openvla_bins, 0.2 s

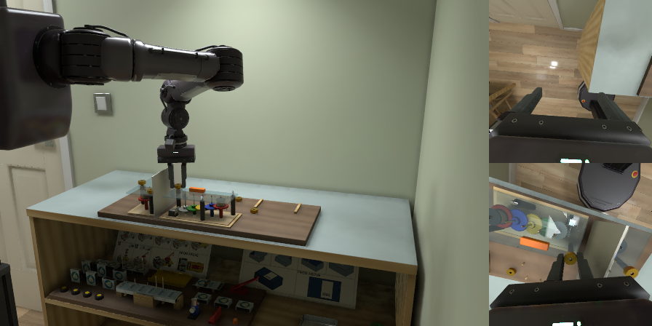R -207 65 1292, 0 97 25, -100 1 -4, 25. L -799 -169 1462, 0 97 25, 95 8 -31, 110. Base. Camera 497, 0 -97 -25

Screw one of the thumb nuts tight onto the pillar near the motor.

128 128 128 128 147 134 44 128 128 128 128 128 128 255 128 128 128
